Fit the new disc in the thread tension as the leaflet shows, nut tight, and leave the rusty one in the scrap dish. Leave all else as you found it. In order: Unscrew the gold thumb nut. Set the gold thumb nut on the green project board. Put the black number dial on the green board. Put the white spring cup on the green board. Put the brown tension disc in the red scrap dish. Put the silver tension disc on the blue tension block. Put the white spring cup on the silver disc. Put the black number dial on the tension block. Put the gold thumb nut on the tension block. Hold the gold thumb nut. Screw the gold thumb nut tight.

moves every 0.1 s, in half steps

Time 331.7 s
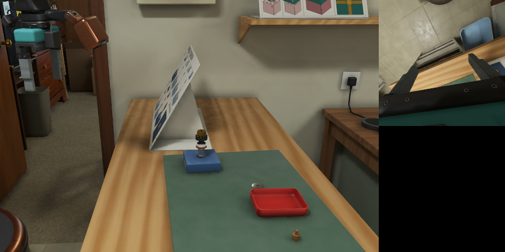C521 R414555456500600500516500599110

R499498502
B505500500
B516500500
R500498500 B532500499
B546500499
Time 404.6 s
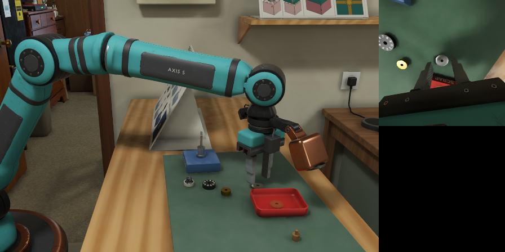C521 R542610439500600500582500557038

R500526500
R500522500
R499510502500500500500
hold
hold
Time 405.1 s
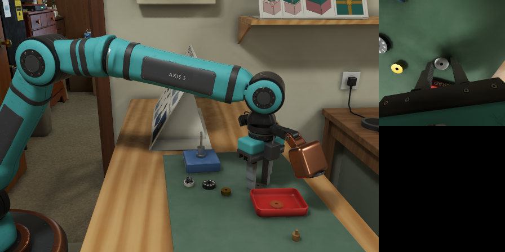C521 R542613439500600500582500557038

R497498501500500500491
hold
R497498501500500500491
hold
R499498502500500500491
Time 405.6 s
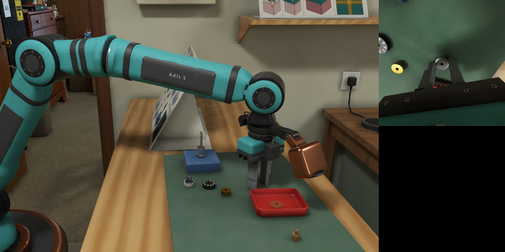C521 R542613439500600500582500557029

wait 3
R491480506500496500500
R481458514500492500500
R467424528500484500500
R453400538500480500500
R442394547500472500500
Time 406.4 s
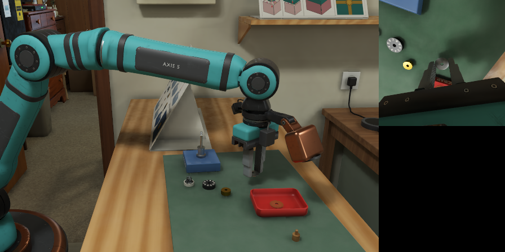C521 R538604443500600500577500563029

R437400551500468500500
R435418553500462500500
R435434553500458500500
R435452553500454500500
R435468553500452500500
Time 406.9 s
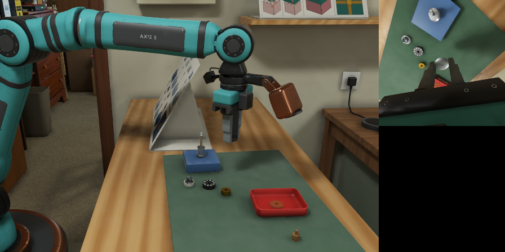C521 R525587454500600500557500582029

R437480551500452500500
R440488549500452500500
R447494544502452501500
R453500538502454501500
R458508534502466501500
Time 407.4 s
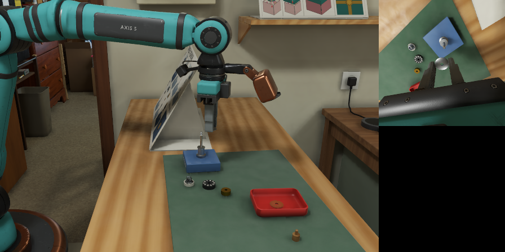C521 R513585463500600500525500597029

R462512532500480500500
R471510522500490500500
hold
hold
hold
